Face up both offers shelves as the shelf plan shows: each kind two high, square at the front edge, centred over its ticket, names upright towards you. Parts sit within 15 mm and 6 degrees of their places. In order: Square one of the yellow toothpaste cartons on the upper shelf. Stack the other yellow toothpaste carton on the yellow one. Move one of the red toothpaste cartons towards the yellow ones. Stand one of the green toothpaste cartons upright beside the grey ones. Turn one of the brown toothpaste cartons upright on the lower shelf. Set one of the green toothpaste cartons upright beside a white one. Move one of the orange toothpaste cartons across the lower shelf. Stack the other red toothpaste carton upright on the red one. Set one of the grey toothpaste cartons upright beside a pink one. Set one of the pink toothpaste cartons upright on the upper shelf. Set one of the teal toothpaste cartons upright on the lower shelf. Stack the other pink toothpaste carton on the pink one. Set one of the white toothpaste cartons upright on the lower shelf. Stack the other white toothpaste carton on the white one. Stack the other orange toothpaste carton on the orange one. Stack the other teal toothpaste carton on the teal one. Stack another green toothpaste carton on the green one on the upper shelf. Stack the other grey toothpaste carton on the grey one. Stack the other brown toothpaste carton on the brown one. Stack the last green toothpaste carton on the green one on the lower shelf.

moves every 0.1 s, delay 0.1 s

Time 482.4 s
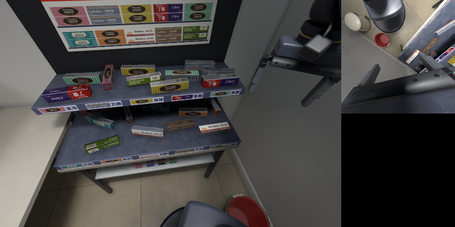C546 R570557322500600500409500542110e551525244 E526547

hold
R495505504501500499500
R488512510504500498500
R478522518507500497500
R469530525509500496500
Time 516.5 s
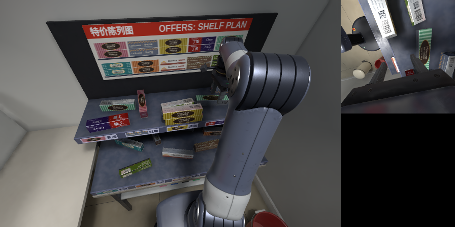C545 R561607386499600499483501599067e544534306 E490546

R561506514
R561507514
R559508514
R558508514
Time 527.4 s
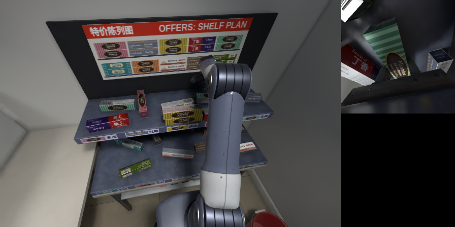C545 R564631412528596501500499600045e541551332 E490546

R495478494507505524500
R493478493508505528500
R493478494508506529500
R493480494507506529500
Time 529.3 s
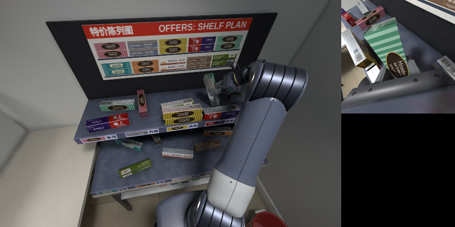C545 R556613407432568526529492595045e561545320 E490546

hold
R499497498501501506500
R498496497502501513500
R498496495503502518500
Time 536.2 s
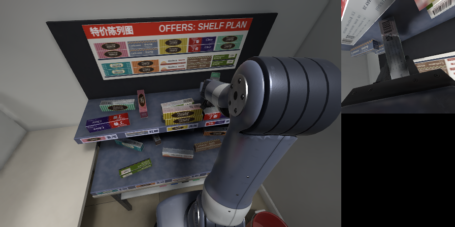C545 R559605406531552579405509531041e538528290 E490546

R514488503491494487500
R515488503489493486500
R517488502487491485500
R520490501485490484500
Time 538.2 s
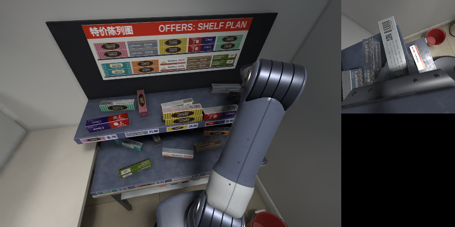C545 R616627395547587510513505401041e557542317 E490546

R500499499
R500499499500500500500
hold
R500500499500499499500
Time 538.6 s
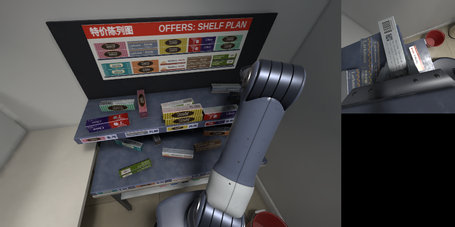C545 R616627395548587510514504401041e557543318 E490546

R501507498498498499500
R502514498496497499500
R502515498497498499500
R501511498499499499500
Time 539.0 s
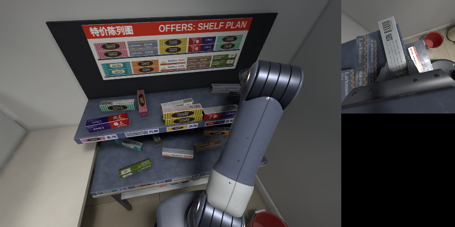C545 R617632395548587508517500401041e558544319 E490546

R500507498
R500504499500500500518
hold
hold
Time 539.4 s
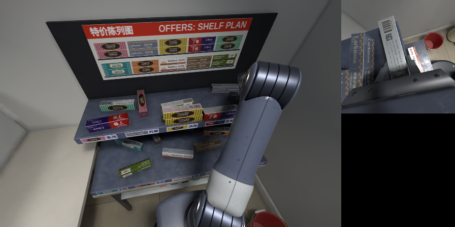C545 R617635394549587508517500402050e559545321 E490546

hold
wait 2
R496488499
R492476498502502501500
R491468495505506503500
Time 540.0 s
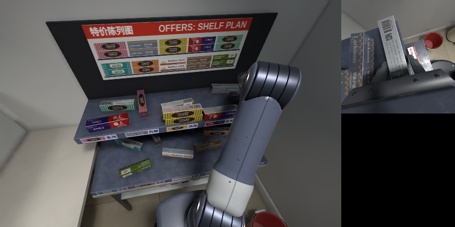C545 R616633394549587508517499402059e558544320 E490546

R493467492506510506500
R494475484507514509500
R494488475507518511500
R493503462506524515500
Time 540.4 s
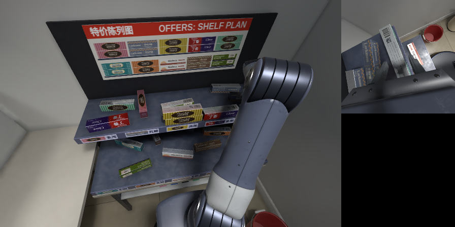C545 R613620391543590509503509400059e556539313 E490546

R492517455505529518517
R490528456504532520500
R488534463502532521500
R486536471499532521500
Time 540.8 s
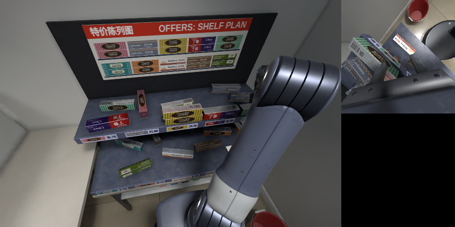C545 R610627374521598504459512409072e558536305 E490546

R485537477497533520500
R484537482495533520500
R483535486493532519500
R483534489491532519500
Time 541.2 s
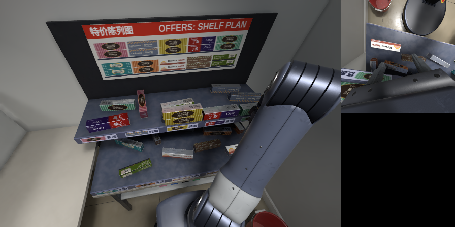C545 R603643363490599497420490440076e566540308 E490546

R483533491489531519500
R483533493486530519500
R482532495484529518500
R482532497483528518500
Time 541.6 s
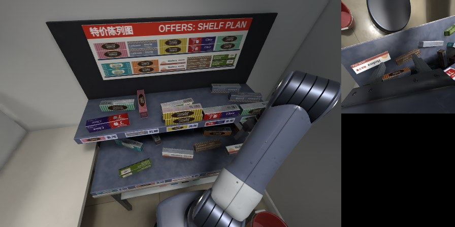C545 R596658359460591492410459487076e577550316 E490546

R482531499481527518500
R483530501479525518500
R482530503476524518500
R481530506474523517500
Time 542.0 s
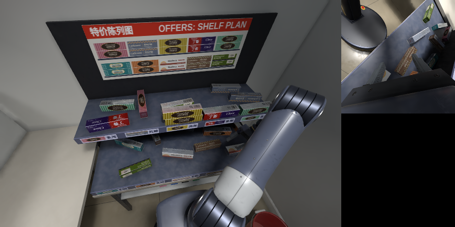C545 R589670359436577490425442531076e588566324 E490546

R481529509472520516500
R480529515469518514500
R479527521466516512500
R480522525467513507500
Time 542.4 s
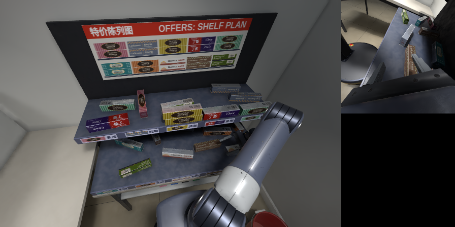C545 R580684363414550486460453579076e595589333 E490546

R482519525469509504500
R486513521475506502500
R490508515482503500500
R494503509491502499500
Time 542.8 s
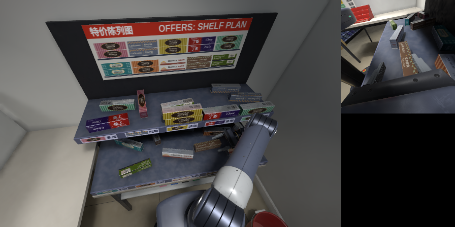C545 R573693374409535479475492596076e592609341 E490546

R498501502498501500500
hold
R500499499500500500500
hold
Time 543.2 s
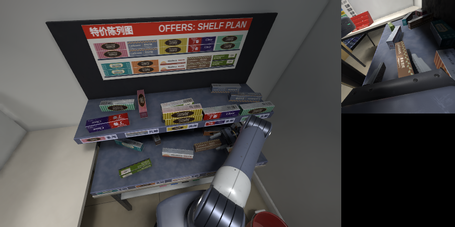C545 R571694376409534477476500597076e591613343 E490546

hold
R495507498
R490514496
R489516496
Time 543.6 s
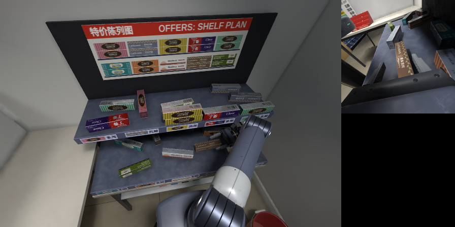C545 R571695376409534477476501597076e590613343 E490546

R491513497
R494507498
hold
hold
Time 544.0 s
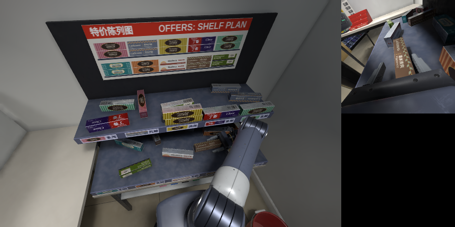C545 R567700375409534477476501597076e589616344 E490546

R500499499500500500460
R500500499500500500460
R500500499500500500460
R500499500500500500460
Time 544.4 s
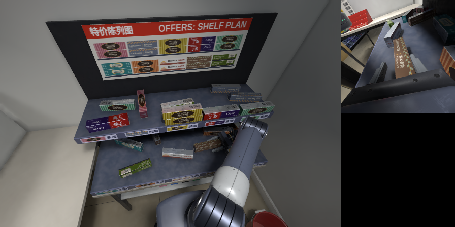C545 R567701375409534477476501597066e589616344 E490546

R500499500500500500460
R500499499501500500460
R499500499501500500490
R499500499500500500490
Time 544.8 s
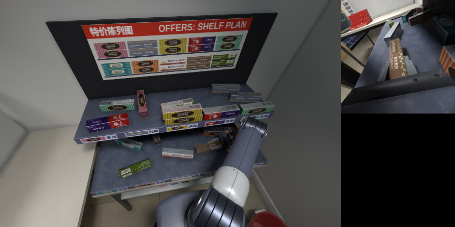C545 R567701375409534477476500597037e589616344 E490546

R499500499500500500490
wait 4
R500492498502500500500
R500484496506499500500
R501482492513496500500
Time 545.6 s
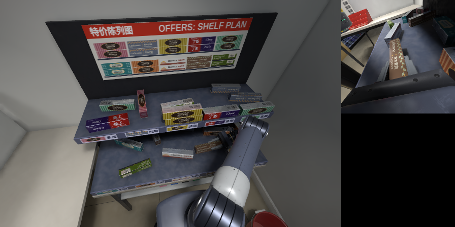C545 R567699374409534478476498597037e589615343 E490546

R502486487521494501500
R503487482530491501500
R502486479537487500500
R500485478541483498500
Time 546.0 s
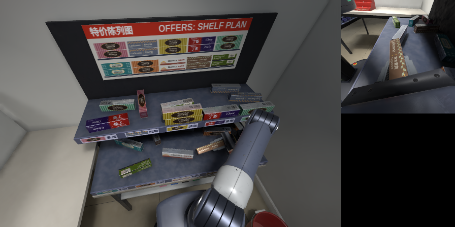C545 R568693368410540482466463587037e591602341 E490546

R499486479542481497500
R497486483541479497500
R495486485540476496500
R494487487539474494500
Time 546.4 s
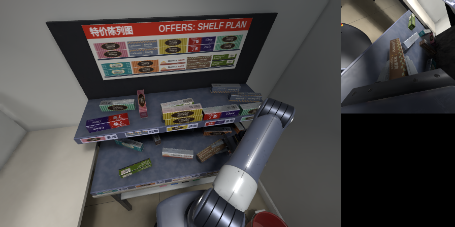C545 R567687360417554487445425537037e590585336 E490546

R493487490537473493500
R493489492532474493500
R494491494528476493500
R496493495522479494500
